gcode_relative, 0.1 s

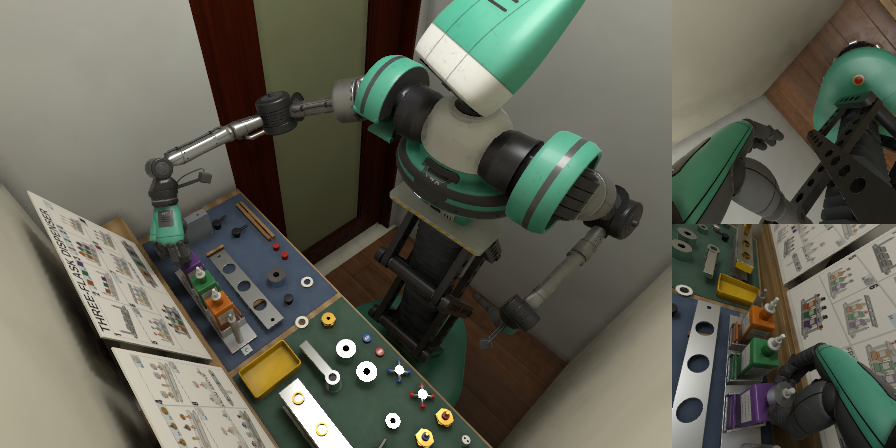R 550 -390 1003, 0 0 -100, 58 82 0, 23, tips 16 28 124, 24 65 125, 6 66 125, -10 40 61, -21 40 55. L 26 209 834, -37 -74 -56, 25 -66 71, 96, tips 15 12 123, 21 -106 124, 4 -106 125, -13 -107 122, -28 -104 102. Base. Camera 716 332 1846, -45 -47 -76, -72 70 0

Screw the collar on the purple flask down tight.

T1 G91 G1 X0.0 Y0.0 Z0.0 A0.0 B0.0 C0.0 S8.1
